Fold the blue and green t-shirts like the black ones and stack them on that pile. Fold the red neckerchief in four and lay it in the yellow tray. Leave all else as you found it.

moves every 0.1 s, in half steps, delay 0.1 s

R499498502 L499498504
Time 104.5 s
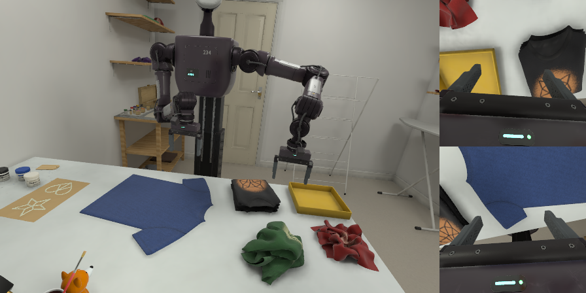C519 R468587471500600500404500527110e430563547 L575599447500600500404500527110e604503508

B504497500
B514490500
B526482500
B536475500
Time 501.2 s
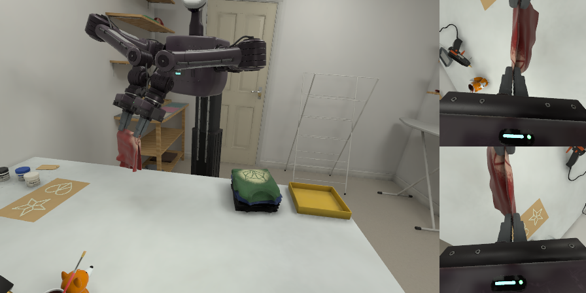C519 R408564460479589459442455432003e367469524 L428564444464589471558546568003e525487450

B493518513
B491525517
B490532522
B487538526
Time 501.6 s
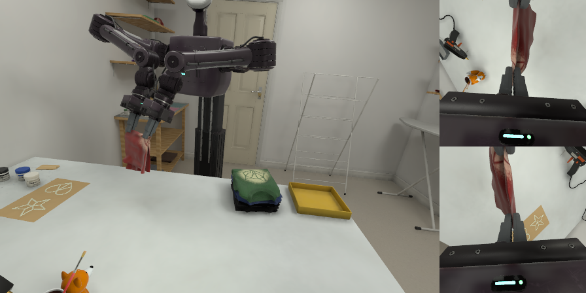C519 R422564457481589458445455430003e382469516 L443564441465589469555546570003e543487451

B485543530
B484547533
B482551536
B480555539
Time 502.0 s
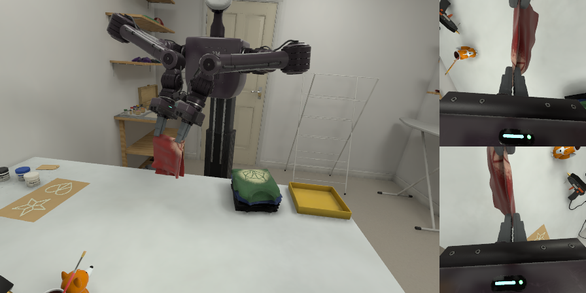C519 R454564449485589456452455425003e409469504 L476564435468589466548546575003e576487456

B479558541
B479560542
B478561543
B478562543
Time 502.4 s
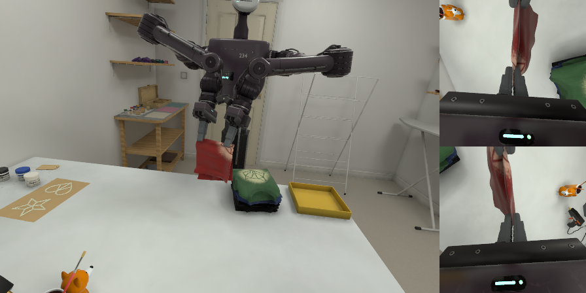C519 R492564445490589455461455420003e436469496 L515564433472589463539546580003e607487463

B478562543
B478560542
B479557540
B480555538
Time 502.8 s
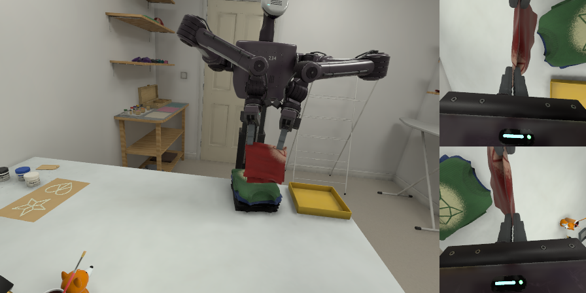C519 R542564445497589454474455415003e484469487 L567564438478589459527546585003e658487483

B482552536
B483547534
B485542530
B487537526
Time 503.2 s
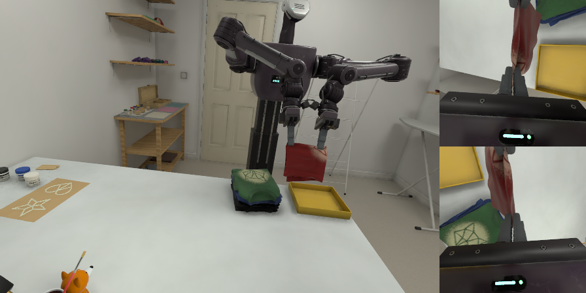C519 R579564451502589454483454413003e514469486 L604564446482589457517546587003e688487500

B489532522
B492526518
B494519513
B496512508
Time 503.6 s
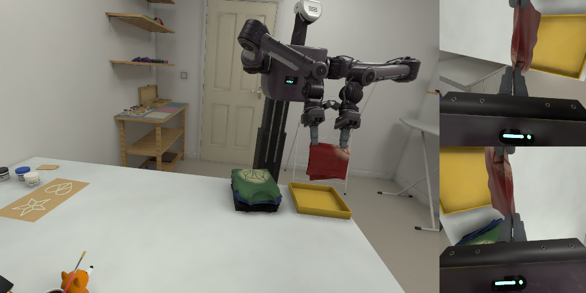C519 R598564456505588454488454412003e528469486 L624563452485589456512546588003e701487509

hold
hold
hold
hold
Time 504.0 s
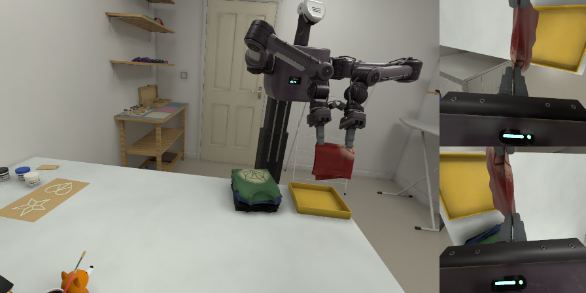C519 R602564456505589454489455412003e533469487 L628564453486589456511546588003e705487511

hold
hold
hold
hold
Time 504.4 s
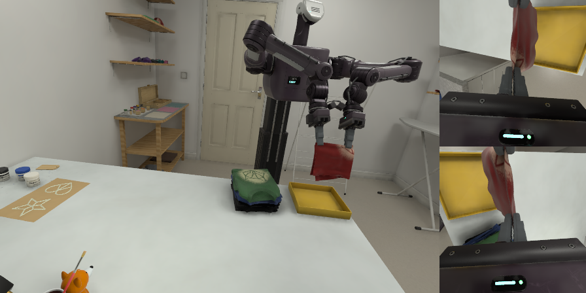C519 R602564457505589454489455412003e533469486 L628564454486589456511546588003e705487512

L499500502
hold
R499498502500500500500 L499498502
hold
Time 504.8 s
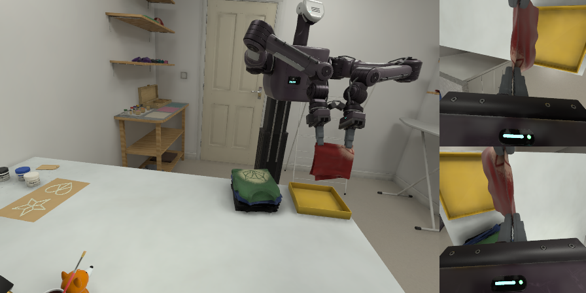C519 R602564456505589454489455412003e533469486 L628564453486589456511546588003e705487512

hold
hold
R497500503
hold
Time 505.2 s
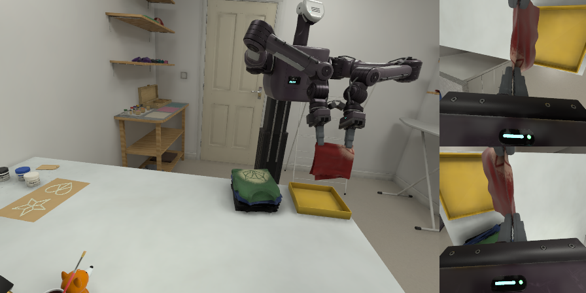C519 R602564457506589454489455412003e533469486 L628564453486589456511546588003e705487512

hold
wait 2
R498506501 L499506504
R498514501 L499514504
R497518503 L498520501
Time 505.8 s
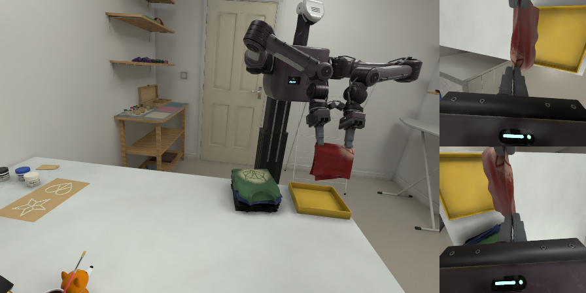C519 R602564457506589454489455412003e533469486 L628564454486589456511546588003e705487512

R497520503 L498520501
R496524501 L499522502
R495526503 L499524502
R497526503 L499526502
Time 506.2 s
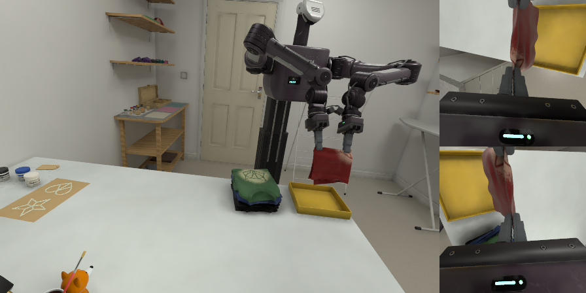C519 R602569456505589454489455412003e533472485 L628569454486589456511545588003e705490511

R498528501 L500528500500498500500
R496530501 L500530500
R496532501 L500532500
R496534499e509514496 L500532500
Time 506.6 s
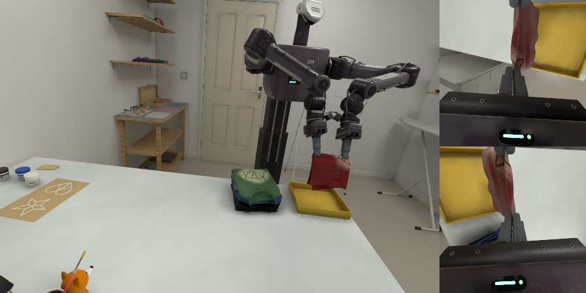C519 R602577456506589454489455412003e534477484 L627577453486589456511545589003e704495511

R496534499499498502500e509516496 L499534502
R496534499e507522496 L500536500
R496536499e505522497 L499536498
R496536499 L499536498
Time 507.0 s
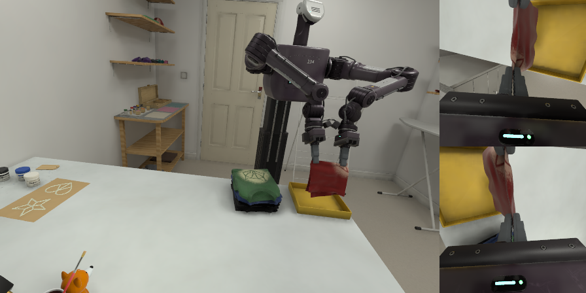C519 R602584456506589454490455411003e536480484 L627584453486589456510545589003e703497510

R496538499 L501538498
R495536495 L501538496e487516494
R497536495 L500536494e486512492
R495536495 L500536494
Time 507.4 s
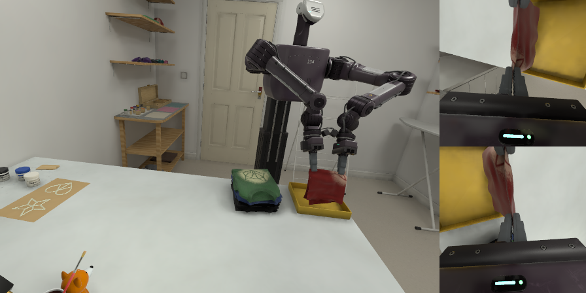C519 R601592455506589454490455411003e537485483 L627592452486589456510545589003e701501510

R495536495 L500536494498498499500
R498534499498500499500 L501534498
R498532506496500501500 L502532507496498501500
R498530514493500502500e503542503 L503528513492500500500
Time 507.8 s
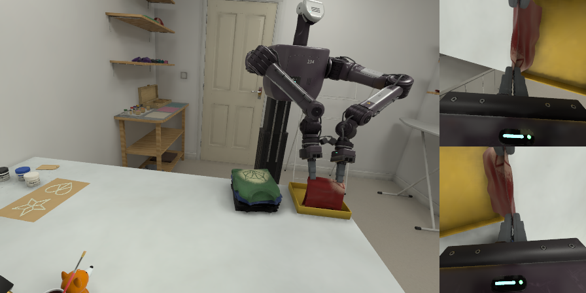C519 R601601453506588453490454412003e539492483 L627601450486588455510546588003e699506509

R499526518491500502500 L503526519492500500500
R499524520492500500500 L503524519492500500500
R499522518492500500500 L503522519492500500500
R499520518493500502500 L504520518492498500500
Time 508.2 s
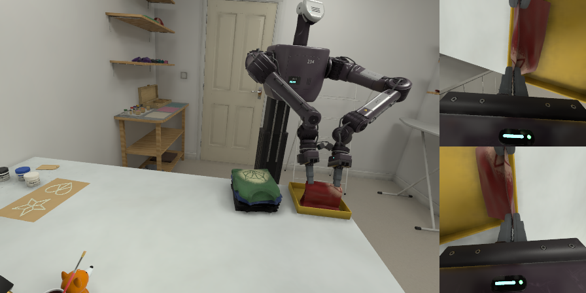C519 R602607457506585448490449415003e540499483 L627608454486586450510551585003e701509511

R500518516493500502500 L504520518494498500500
R500516516493500502500 L504516518494500500500
R500514516494500500500e503526505 L504512518494500500500
R498512516496500501500e495526505 L502512515496500501500
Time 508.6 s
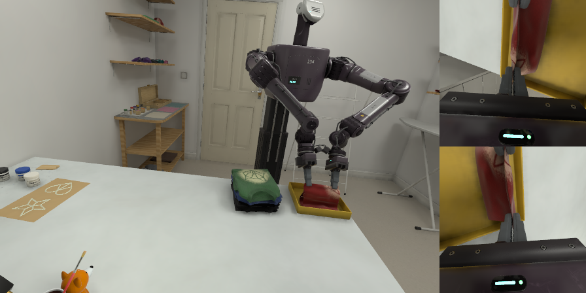C519 R602611460505583444491445417003e542502483 L628611457485583447510555583003e701511513

R496510514496500501500e496526507 L501510513496500501500
R498506508 L502504509
hold
R498498501
